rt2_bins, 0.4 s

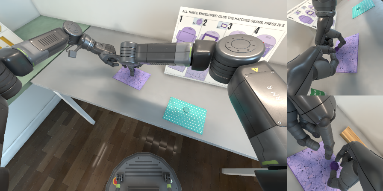R 600 55 23, 1 0 -100, 100 -8 1, 13, tips 17 25 107, 18 62 108, 6 43 70, -10 40 63, -21 39 57. L 611 156 45, 1 -20 -98, 0 98 -20, 0, tips 32 -78 95, 29 -110 121, 6 -40 64, -10 -37 59, -22 -37 55. Base. Head 0 49. Camera 150 1 492, 53 0 -85, 0 -100 0

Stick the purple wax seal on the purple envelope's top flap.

0 129 127 128 128 128 128 224 128 128 128 128 128 128 128 128 128 128 128 128 128 128 128 128 128 128 128 128 128 255 128 128 128 128 128 128 128 128 128 128 128 128 128 128 128 128 128 128 128 128
